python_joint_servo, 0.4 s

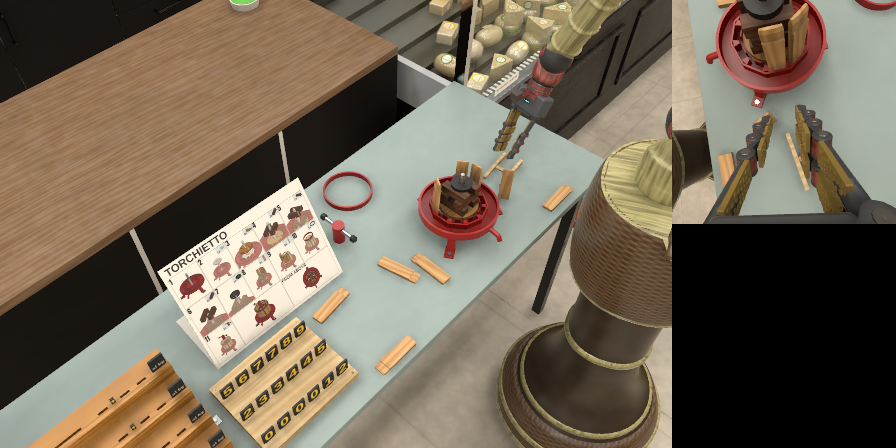R joints 36 -2 66 93 48 36 43, 430 -138 167, 22 38 -90, 86 -52 -1, 30. Torso joints 415. Base. Camera 249 1228 1415, 31 -57 -76, -91 -42 -5
arm.servo_j([0.625, -0.030, 1.145, 1.621, 0.842, 0.629, 0.745])
arm.gripper.move(0.030)
torso.move(0.415)
base.move(0.000, 0.000, 0.000)

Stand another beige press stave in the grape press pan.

arm.servo_j([0.411, 0.035, 0.877, 1.916, 0.646, 0.266, 1.512])
